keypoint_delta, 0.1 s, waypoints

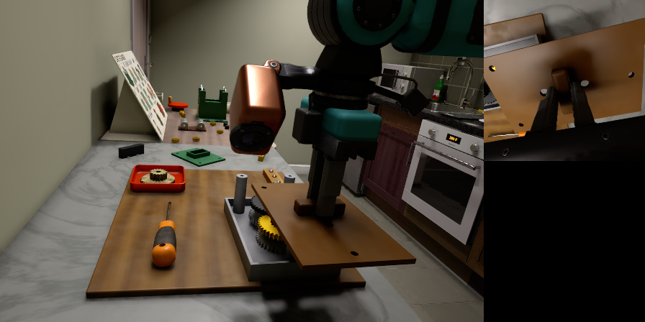R 115 175 389, 0 100 0, 21 0 -98, 19. Camera 334, 3 32 95, 100 -9 0

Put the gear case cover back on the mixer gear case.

R481500610502500482494500518
